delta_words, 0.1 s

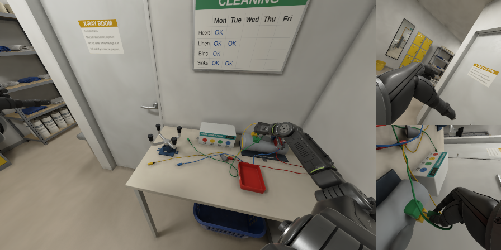R 422 447 607, 34 65 68, -89 -1 46, 3, tips 14 27 106, 14 46 106, 5 38 53, -8 36 47, -18 35 42. L -401 111 293, 2 18 98, 97 23 -6, 81, tips 13 10 103, 18 -89 104, 3 -89 105, -11 -90 102, -24 -88 86. Base. Head -28 33. Camera 605, 0 55 84, 100 0 0

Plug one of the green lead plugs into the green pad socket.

R down 9 near 1 tipnear 1 tipleft 1 close 3t501524491i504478490m500500500r500500500l500500500 L right 0 B500500500 E501501
